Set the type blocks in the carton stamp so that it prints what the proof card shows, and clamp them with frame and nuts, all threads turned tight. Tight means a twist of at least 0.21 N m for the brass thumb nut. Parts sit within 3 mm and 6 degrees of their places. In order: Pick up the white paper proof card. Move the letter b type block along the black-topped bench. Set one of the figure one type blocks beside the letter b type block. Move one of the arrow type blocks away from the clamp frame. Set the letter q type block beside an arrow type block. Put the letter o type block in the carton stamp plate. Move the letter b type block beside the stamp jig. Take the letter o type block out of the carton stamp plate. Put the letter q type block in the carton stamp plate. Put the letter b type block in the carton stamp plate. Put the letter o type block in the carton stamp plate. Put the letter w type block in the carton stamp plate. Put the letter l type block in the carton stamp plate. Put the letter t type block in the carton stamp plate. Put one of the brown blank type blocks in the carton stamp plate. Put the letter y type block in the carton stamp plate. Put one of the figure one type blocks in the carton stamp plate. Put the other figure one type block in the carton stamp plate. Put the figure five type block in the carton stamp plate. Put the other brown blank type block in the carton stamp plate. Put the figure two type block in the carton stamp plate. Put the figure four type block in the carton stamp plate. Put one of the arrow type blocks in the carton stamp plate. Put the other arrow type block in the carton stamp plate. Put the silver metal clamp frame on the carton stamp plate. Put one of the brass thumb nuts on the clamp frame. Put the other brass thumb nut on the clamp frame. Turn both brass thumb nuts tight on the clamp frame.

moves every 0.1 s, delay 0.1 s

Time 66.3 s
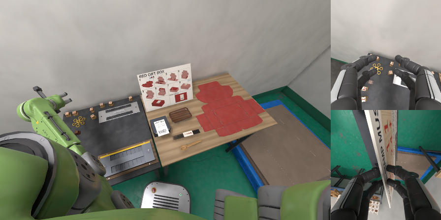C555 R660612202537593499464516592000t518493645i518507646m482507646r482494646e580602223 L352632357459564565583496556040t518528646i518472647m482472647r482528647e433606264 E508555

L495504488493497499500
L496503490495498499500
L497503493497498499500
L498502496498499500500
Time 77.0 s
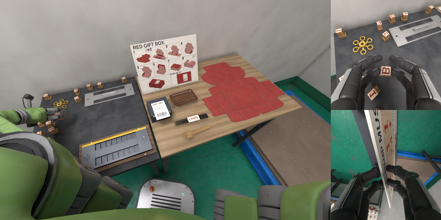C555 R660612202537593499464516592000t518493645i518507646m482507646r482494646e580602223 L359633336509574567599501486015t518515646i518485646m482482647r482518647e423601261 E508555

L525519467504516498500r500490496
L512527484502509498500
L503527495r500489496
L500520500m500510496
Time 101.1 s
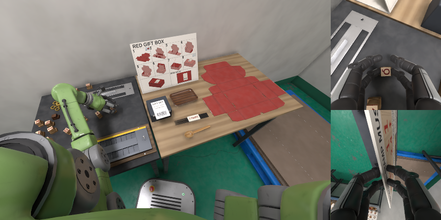C555 R660610202537593499464516592000t518493645i518507646m482507646r482494646e580600223 L421644359540583538569500427016t518516646i518484646m482482647r482518647e435606271 E508555

Lt500512500i500488500m500496497r500504497
Lm500494498r500506498
Lt500505500m500493499r500507499
Lm500493501r500507501
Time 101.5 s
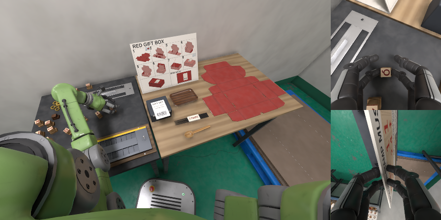C555 R660610202537593499464516592000t518493645i518507646m482507646r482494646e580600223 L421644359540583538569500427038t518527646i518473646m482478644r482522644e435606271 E508555

Lm500495502r500505502
Lr500503502
L499499499
L499491499
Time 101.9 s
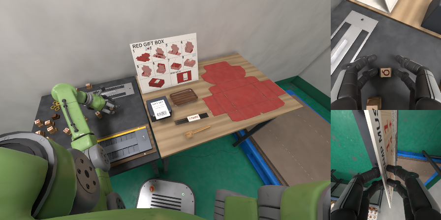C555 R660610202537593499464516592000t518493645i518507646m482507646r482494646e580600223 L421644359540583538569500427040t518528647i518472646m482472646r482528646e435606271 E508555

L498481500e497497504
Rt499523486i501464476m501465477r501538469 L491477507499495500500
L481478516497489501500
L469485526495483502500
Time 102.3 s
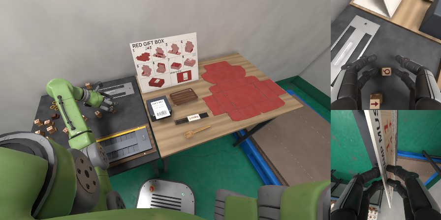C555 R660609202537593499464515592000t518493645i518507646m482507646r482494646e580599223 L419636362538584539573499431040t518528647i518472646m482472646r482528646e433602275 E508555

L461495534494477502500
R500497497499502500500 L457500537495473502500
R503497493499505500500 L456501538497472503500
R503497491499507499500 L457501537498472504500
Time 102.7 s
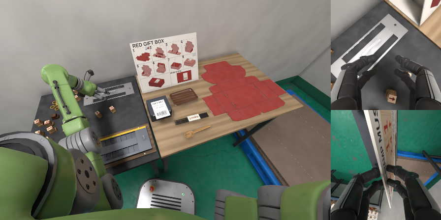C555 R661609202537593498465516592000t518493645i518507646m482507646r482494646e581599222 L405633374524588541589496455040t518528647i518472646m482472646r482528646e427598285 E508555

R501498491499508499500 L457500537500472504500
R499498492500508499500 L456500537502472503500
R498497493500508499500 L456501537503472503500
R497497493499508500500 L457503536505473503500
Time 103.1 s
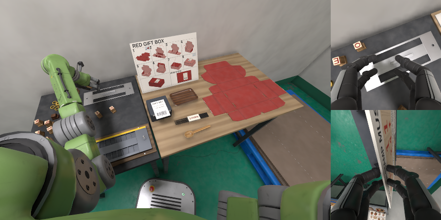C555 R662609198537593494477516596000t518493645i518507646m482507646r482494646e582600222 L383634394501589545600499500040t518528647i518472646m482472646r482528646e419591301 E508555

R497498493499508500500 L459505535506474503500
R497498493500509500500 L467508528506479502500
R497498493500509500500 L477510519505485502500
R498498493499508499500 L487508509503492502500
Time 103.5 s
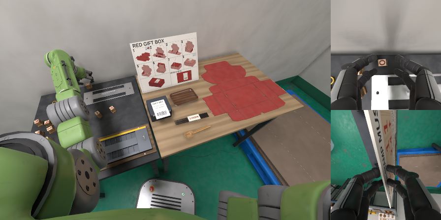C555 R661609195535593489489515598000t518493645i518507646m482507646r482494646e583600221 L367636407484586548594499533040t518528647i518472646m482472646r482528646e415587311 E508555

R498498493499508499500
R498498494499506500500
R498498495499505500500
hold
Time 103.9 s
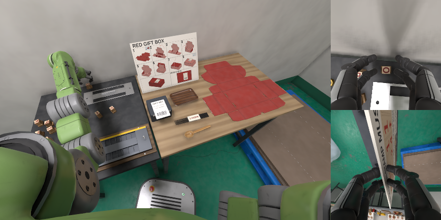C555 R660609193534593485499516599000t518493645i518507646m482507646r482494646e583600221 L365638409480585549593500538040t518528647i518472646m482472646r482528646e415587311 E508555

hold
hold
R499498499500500500500
L499503500t500496500i500504500m500504500r500496500
